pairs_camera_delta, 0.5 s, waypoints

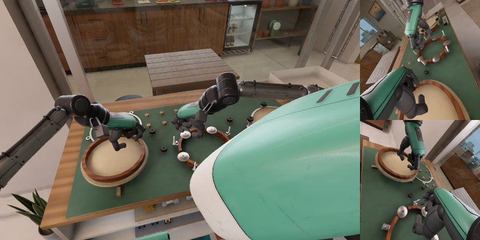R 27 48 633, 3 77 63, -84 -33 43, 15, tips 17 26 107, 17 69 108, 6 43 74, -10 40 66, -21 39 60. L -160 78 615, 1 77 64, -75 43 -51, 15, tips 17 -26 106, 17 -68 107, 6 -44 74, -10 -40 66, -22 -39 60. Base. Camera 569, -1 -77 -64

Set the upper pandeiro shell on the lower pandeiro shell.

R: position x=-109 y=+33 z=-31 rotation rx=-0.1 ry=-5.9 rz=-4.6 grip=+1 thumb thumb_x=+0 thumb_y=+0 thumb_z=+0 index index_x=+0 index_y=+0 index_z=+0 middle middle_x=+0 middle_y=+0 middle_z=-1 ring ring_x=+0 ring_y=+0 ring_z=-1 little little_x=+0 little_y=+0 little_z=+0 | L: position x=-94 y=-12 z=+18 rotation rx=+0.2 ry=+26.4 rz=+22.3 grip=-1 thumb thumb_x=+0 thumb_y=+0 thumb_z=+0 index index_x=-1 index_y=+0 index_z=+0 middle middle_x=+0 middle_y=+0 middle_z=-1 ring ring_x=+0 ring_y=+0 ring_z=+0 little little_x=+0 little_y=+0 little_z=+0 | base forward=+0 left=+0 turn_left=+0.0
